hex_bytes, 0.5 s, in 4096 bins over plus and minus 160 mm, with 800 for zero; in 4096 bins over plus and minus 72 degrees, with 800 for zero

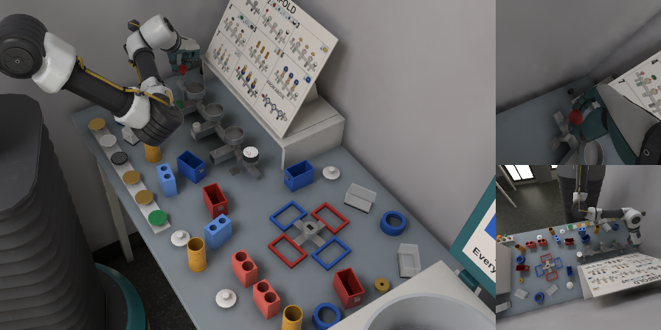R -193 1079 1365, 0 100 0, 50 0 87, 25, tips 16 25 124, 24 65 125, 6 65 125, -11 43 56, -22 42 51. Base. Camera 1186, 0 74 67, 100 0 0

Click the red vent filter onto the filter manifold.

8037F8830800800800E5A800800800800800800800800800800800800800800800800800800
